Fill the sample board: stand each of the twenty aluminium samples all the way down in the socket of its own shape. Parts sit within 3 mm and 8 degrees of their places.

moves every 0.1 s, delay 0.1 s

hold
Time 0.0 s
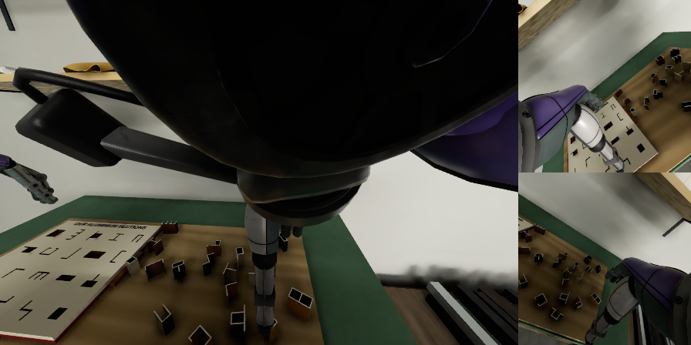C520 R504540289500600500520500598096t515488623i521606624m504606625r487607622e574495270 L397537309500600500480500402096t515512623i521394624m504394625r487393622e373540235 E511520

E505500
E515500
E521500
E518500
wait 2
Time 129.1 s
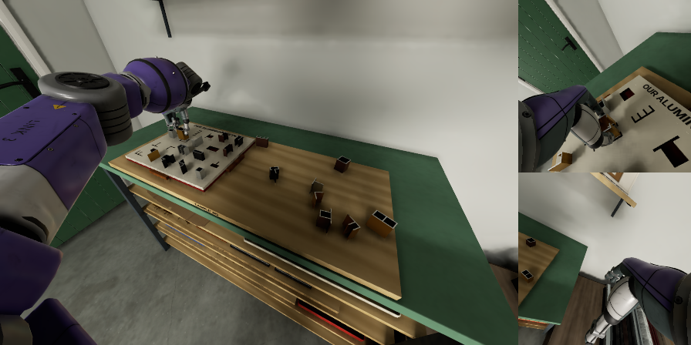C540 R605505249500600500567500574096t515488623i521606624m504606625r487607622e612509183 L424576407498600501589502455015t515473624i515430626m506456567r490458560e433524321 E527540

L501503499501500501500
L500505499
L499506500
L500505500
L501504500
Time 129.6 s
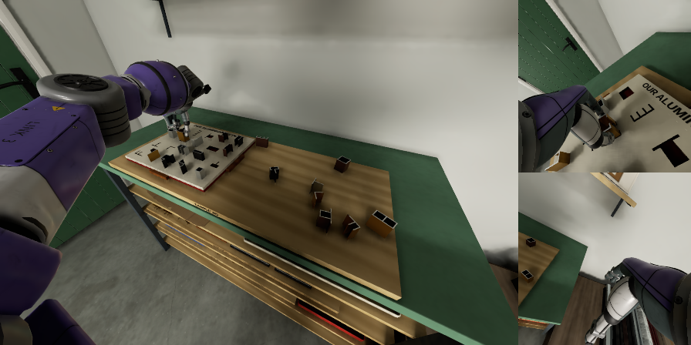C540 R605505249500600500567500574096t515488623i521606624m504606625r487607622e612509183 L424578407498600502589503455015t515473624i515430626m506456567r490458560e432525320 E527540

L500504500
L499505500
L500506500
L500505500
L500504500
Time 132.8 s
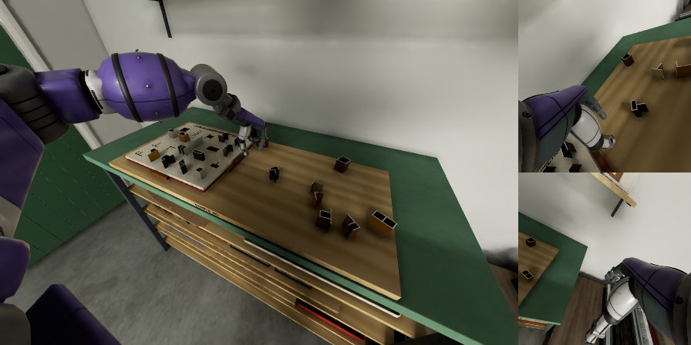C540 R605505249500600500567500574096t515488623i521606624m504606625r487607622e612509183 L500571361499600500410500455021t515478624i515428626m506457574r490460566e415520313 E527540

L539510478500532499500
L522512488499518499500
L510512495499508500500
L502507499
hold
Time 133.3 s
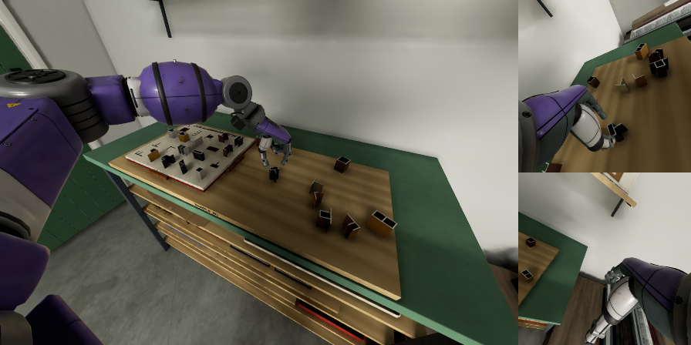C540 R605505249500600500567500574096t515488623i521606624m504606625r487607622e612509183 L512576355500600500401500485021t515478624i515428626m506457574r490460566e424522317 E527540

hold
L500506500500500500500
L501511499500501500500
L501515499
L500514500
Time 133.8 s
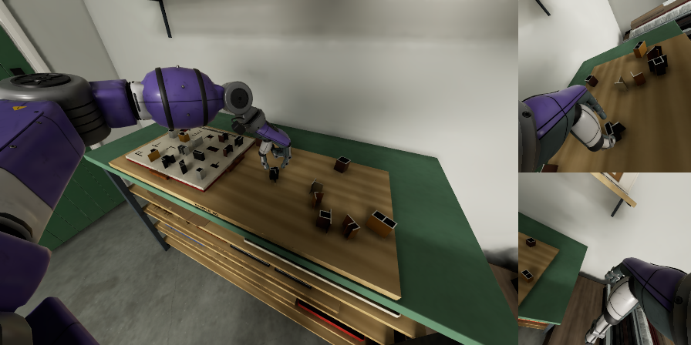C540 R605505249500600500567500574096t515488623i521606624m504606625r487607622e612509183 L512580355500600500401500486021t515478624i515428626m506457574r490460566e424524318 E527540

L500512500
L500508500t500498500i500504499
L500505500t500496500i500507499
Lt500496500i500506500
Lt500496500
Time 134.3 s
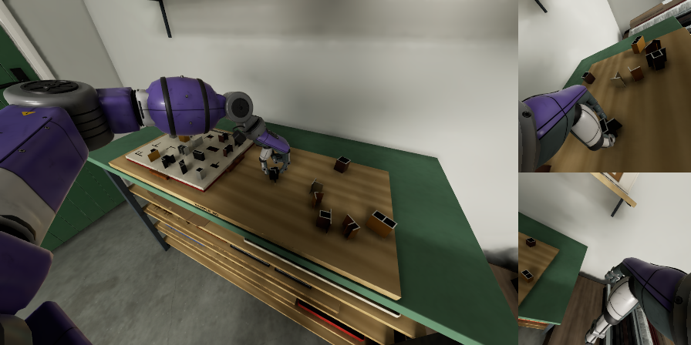C540 R605505249500600500567500574096t515488623i521606624m504606625r487607622e612509183 L512584355500600500401500486015t515475624i515433625m506457574r490460566e424526318 E527540

L500501500t500497500i500504500
Lt500496500i500506500
Lt500498500i500504499
L500499500t500495499i501506498m500500497r500500497
L500496500i501505498
L500490500t500492499i501507499m500500497r500500497
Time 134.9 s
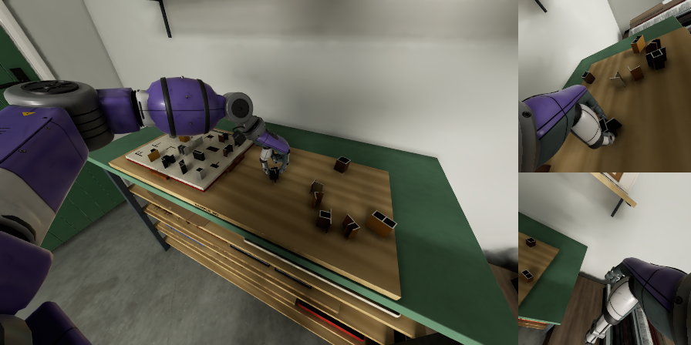C540 R605505249500600500567500574096t515488623i521606624m504606625r487607622e612509183 L512583355500600500401500486013t515474624i515436625m506457572r490460564e424526318 E527540

L500482500m500500497r500500497e499490499
L500475500m500500497r500500497e499487499
L500473500
L500476500t501493498m500499498r500499498
L500485500
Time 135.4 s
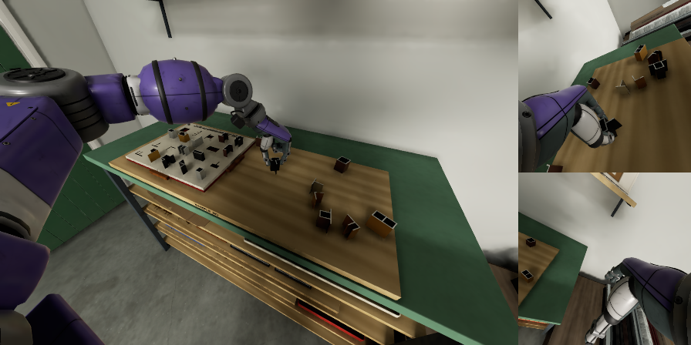C540 R605505249500600500567500574096t515488623i521606624m504606625r487607622e612509183 L512572355500600500401500486012t515473625i515435626m507456568r490459560e423521317 E527540

hold
hold
hold
L498495501500497500500
L494491501500491500500
L486489503500479500500
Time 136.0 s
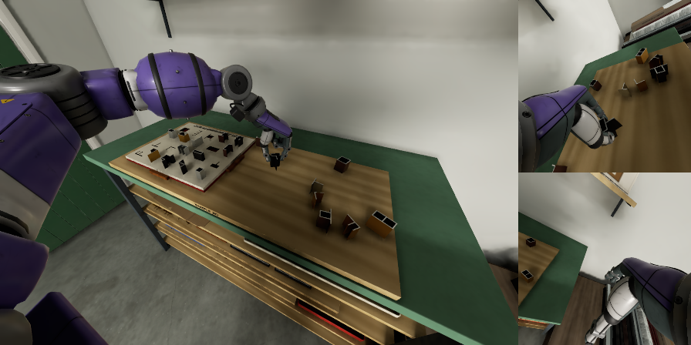C540 R605505249500600500567500574096t515488623i521606624m504606625r487607622e612509183 L511570355500600500401500483013t515473624i515435626m507456567r490459559e422520316 E527540

L478492505500468500500
L472495506500458500500e475490485
L469498506500454500500e479490486
L468499507500451500500e486493490
L468500507500451500500e492495494
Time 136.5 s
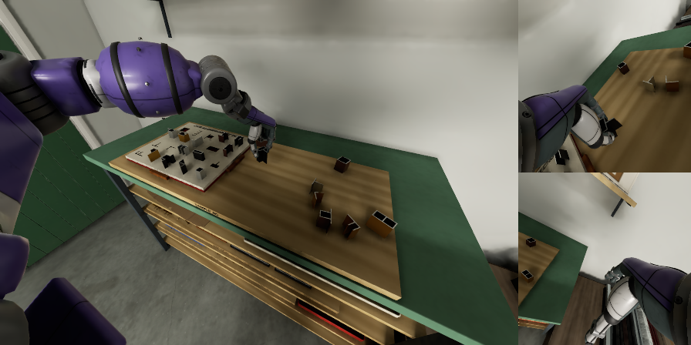C540 R605505249500600500567500574096t515488623i521606624m504606625r487607622e612509183 L498567357500600500432500427013t515473624i515435626m507456567r490459559e412515310 E527540

L468500508500451500500e498496498
L468500508500451500500e503495501
L468500507500450500500e508495504
L467500507500450500500e512494506
L467500507499450501500e516494508
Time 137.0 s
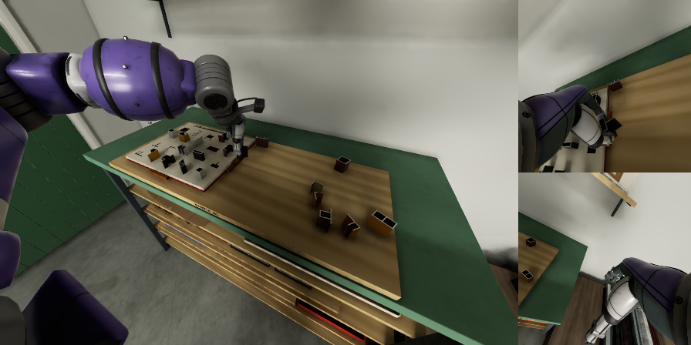C540 R605505249500600500567500574096t515488623i521606624m504606625r487607622e612509183 L482567361501600500511500401013t515473624i515435626m507456567r490459559e413513310 E527540

L467501507499450501500e518495509
L468503506499451501500e518497509
L470505506499454501500
L476514505499464501500
L484522503500475501500
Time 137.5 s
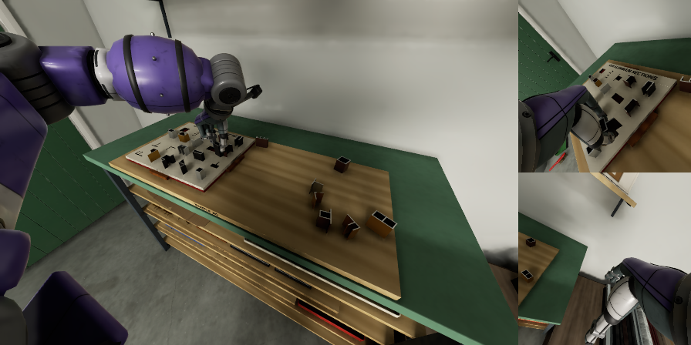C540 R605505249500600500567500574096t515488623i521606624m504606625r487607622e612509183 L465568365501600501582499442013t515473624i515435626m507456567r490459559e420513314 E527540

L492522501500488501500
L497517500
L500510500
L501505500
hold
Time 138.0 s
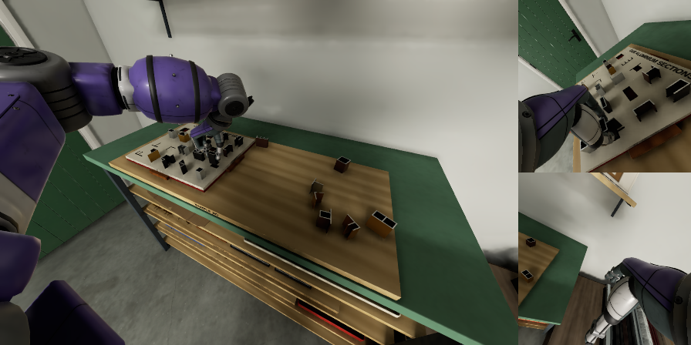C540 R605505249500600500567500574096t515488623i521606624m504606625r487607622e612509183 L463576365500600501590500456013t515473624i515435626m507456567r490459559e422516316 E527540

hold
hold
L499503500
L499506500501501501500
L499506500
L500505499
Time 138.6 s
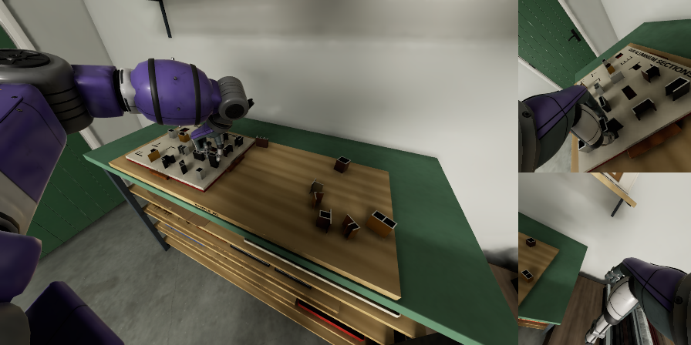C540 R605505249500600500567500574096t515488623i521606624m504606625r487607622e612509183 L462578365499600501589501455013t515473624i515435626m507456567r490459559e422517316 E527540

L500504500
L500504500
L500505500
L500505500
L500505500
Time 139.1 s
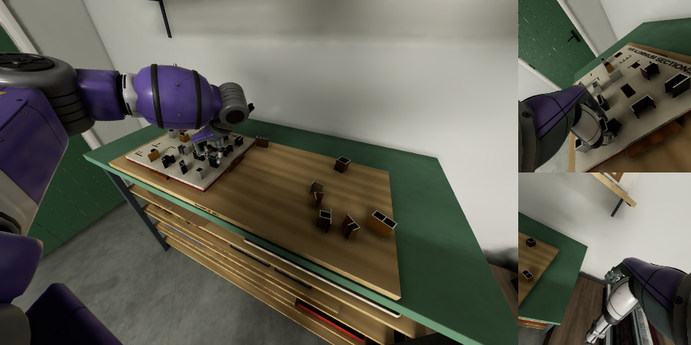C540 R605505249500600500567500574096t515488623i521606624m504606625r487607622e612509183 L462581365499600501589501455013t515473624i515435626m507456567r490459559e422518316 E527540

L500504500
hold
L500501500
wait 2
L500502500t501497499i501504499
Lt500499500i500501500
Lt500501500i500499500
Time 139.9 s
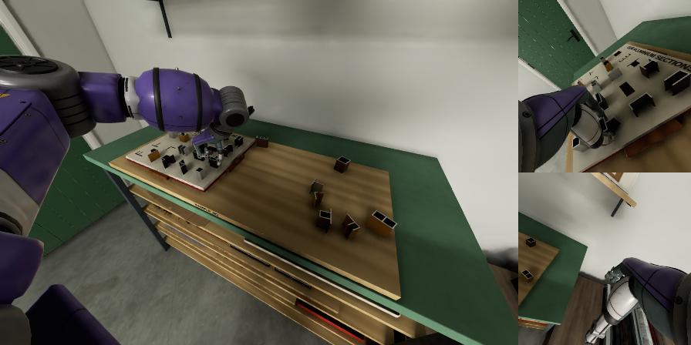C540 R605505249500600500567500574096t515488623i521606624m504606625r487607622e612509183 L462582365499600501589501455013t515473624i515435626m507456567r490459559e422519316 E527540

Lt500502500i500498500
Lt500502500i500498500
Lt500503500i500497500
Lt500504500i500494500m500500502r500501503
L500495500t500502500i500496499m500502504r500501505e500494499
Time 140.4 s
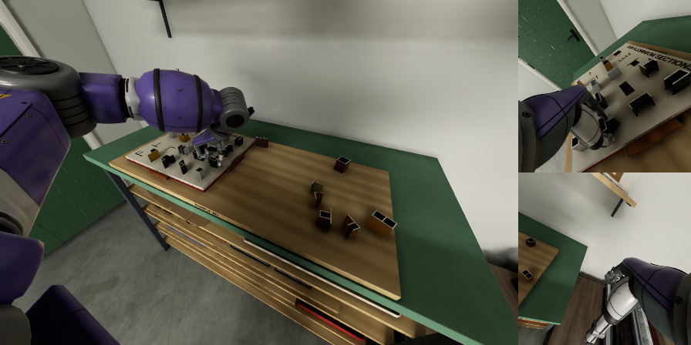C540 R605505249500600500567500574096t515488623i521606624m504606625r487607622e612509183 L462582365499600501589501455018t515476624i515431626m507456567r490459559e422519316 E527540

L500486500m500501504r500501505
L506478497500503500500m500500505
L516474492500508500500t500499500r500500502
L534477483500518500500t500497500i500502500
L551486474500527500500t500494499i500505499m500500498r500500499e514488503
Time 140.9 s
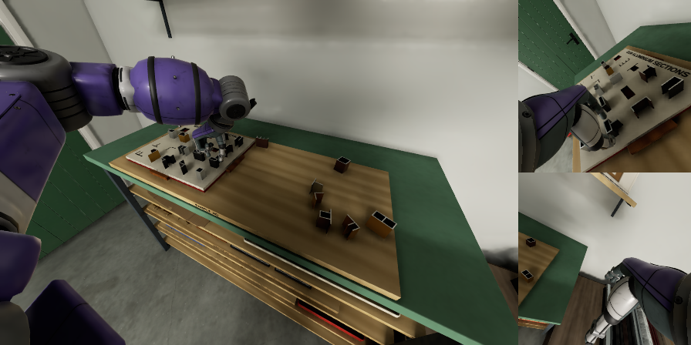C540 R605505249500600500567500574096t515488623i521606624m504606625r487607622e612509182 L467573363500600502585501448020t515477624i515428625m507456574r490460565e423514316 E527540

L561495468499533500500t500498500i500501500m500500501r500500501e521488505
L565499466499535500500t500495499i500504499m500500499r500500499e524489506
L565500466499535500500t500503501i500499501m500500502r500500501e528492507
L566500466499536500500e531494507
L565500467499535499500e533496506
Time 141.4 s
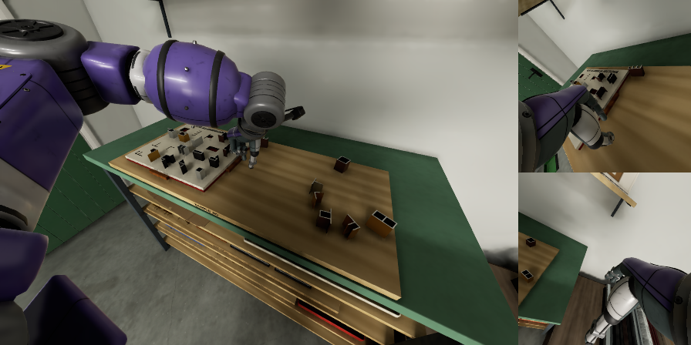C540 R605505249500600500567500574096t515488623i521606624m504606625r487607622e612509183 L498571347499600501542501409016t515474624i515431625m507457574r490460565e437509319 E527540

L564501467499535499500t500501500e534495504
L565500466500535499500
L566500466500536500500
L566500467499536500500e537500501
L564501468499535499500e538499498
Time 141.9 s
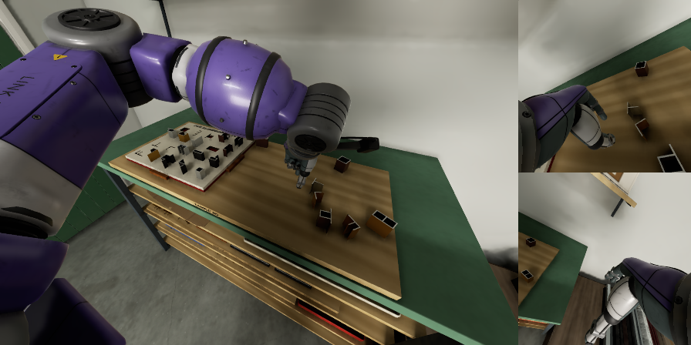C540 R605505249500600500567500574096t515488623i521606624m504606625r487607622e612509183 L531571329499600501481501402018t515476625i515430626m507457575r490460566e456507320 E527540

L565500467500535499500
L566500467500535499500
L561503470499532499500e537509495
L552507475499528499500e534511494
L535510483500519499500e523511496
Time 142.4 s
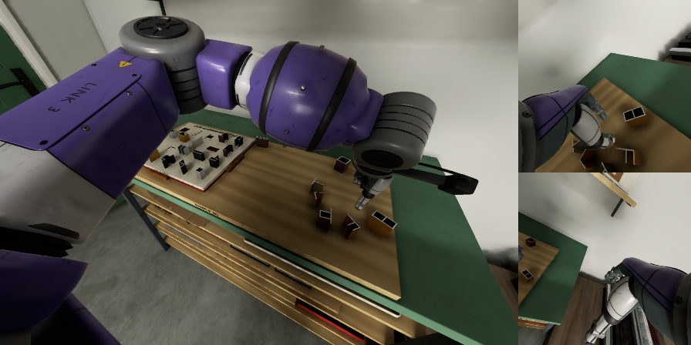C540 R605505249500600500567500574096t515488623i521606624m504606625r487607622e612509183 L563572313499600500429499430018t515476625i515430626m507457575r490460566e476510318 E527540

L520513491500511499500e515512498
L508511498500504499500e505507500
hold
hold
hold
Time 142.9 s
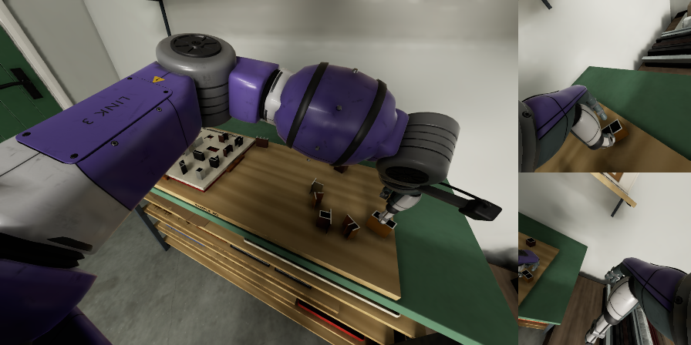C540 R605505249500600500567500574096t515488623i521606624m504606625r487607622e612509183 L571576309500600500419500441018t515476625i515430626m507457575r490460566e480513317 E527540

L500501500
L500504500
L500509500
L500513500
L500515501
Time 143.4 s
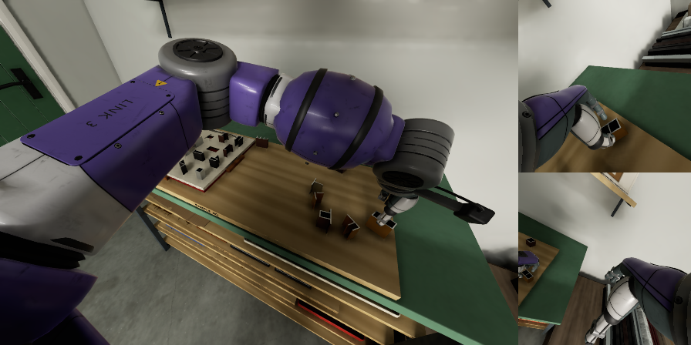C540 R605505249500600500567500574096t515488623i521606624m504606625r487607622e612509183 L571580309500600500420500441018t515476625i515430626m507457575r490460566e480515317 E527540

L500512501
L500509500t500496500i499504500
L500504500t500494500i500506500
L500503500t500494500i500507500
Lt500495500i501507500
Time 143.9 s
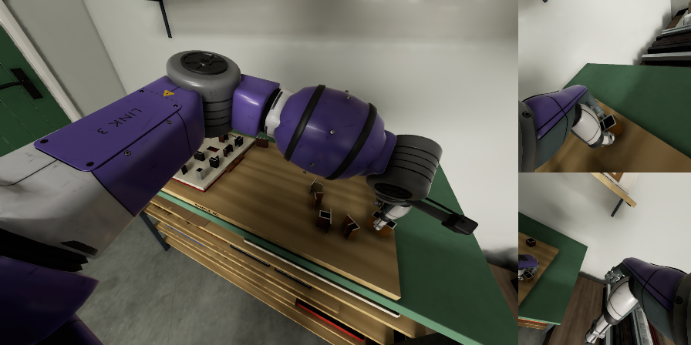C540 R605505249500600500567500574096t515488623i521606624m504606625r487607622e612509183 L571584309500600500420500441011t515471625i515435626m507457575r490460566e480518318 E527540

Lt500500499
Lt500495498i500505498m500500499r500500499
Lt501492498i501506498m500500497r500500497
L500499500t501491498
L500495500i501506498m500500497r500500497
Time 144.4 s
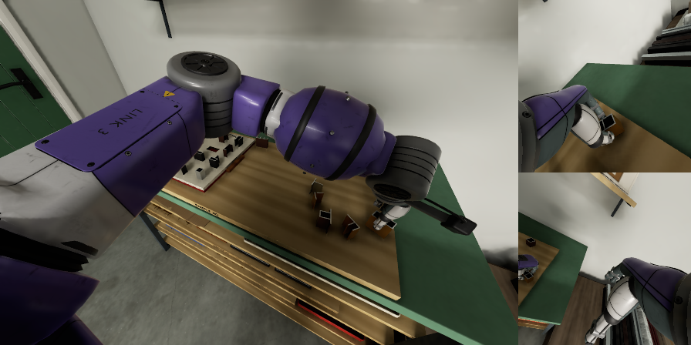C540 R605505249500600500567500574096t515488623i521606624m504606625r487607622e612509183 L571584309500600500420500441009t515471624i516437626m507456572r490460563e480518318 E527540

L500490500t501493499m500500497r500500497
L500482500m500500497
L500475500e497485498
L500473500m500500497r500499498e497482497
L500477500
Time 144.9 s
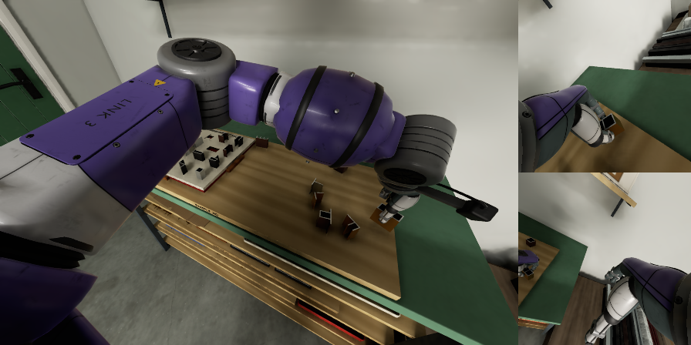C540 R605505249500600500567500574096t515488623i521606624m504606625r487607622e612509183 L571574309500600500420500441009t515471625i515437625m507456568r490459560e479512317 E527540

L500486500
L500495500
hold
hold
L496495503
L488490508499499500500
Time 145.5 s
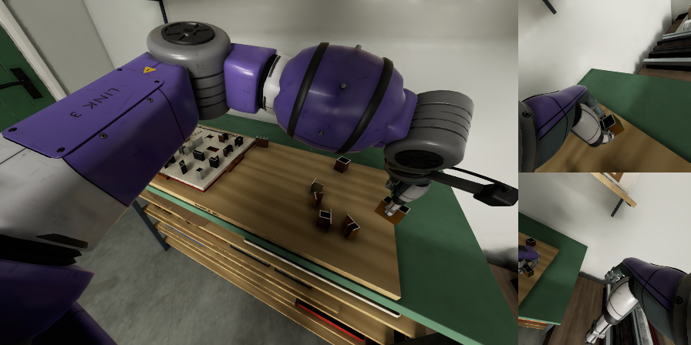C540 R605505249500600500567500574096t515488623i521606624m504606625r487607622e612509183 L570570309500600500420500441009t515471625i515437625m507456567r490459559e478510317 E527540

L473489520499497500500
L458492530500495500500e457495509
L447496538500494500500e445498509
L442499541500493500500e441501506
L441501542500493501500e440504502
